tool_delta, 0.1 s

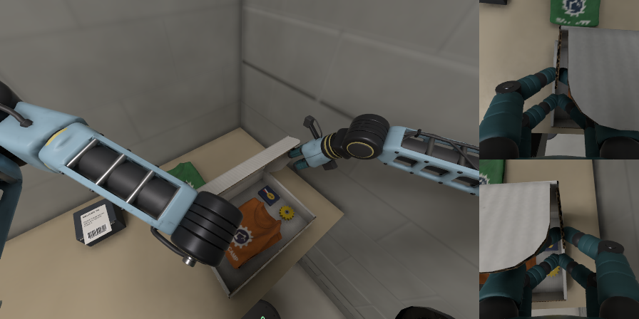R 169 424 377, -34 81 47, 82 1 57, 0, tips 19 -2 129, 19 10 131, -19 4 130, -19 -5 130. L -101 421 169, -28 88 37, 77 -2 64, 0, tips 18 4 130, 19 -9 131, -19 -6 130, -19 4 130. Base. Head -3 49. Camera 677, 0 75 66, 100 0 0

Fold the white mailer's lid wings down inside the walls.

R488497502499503507500t500521487i500465476m500469476r500531477 L489503502500502497500t501480488i499536474m500532476r500467475 B500500500
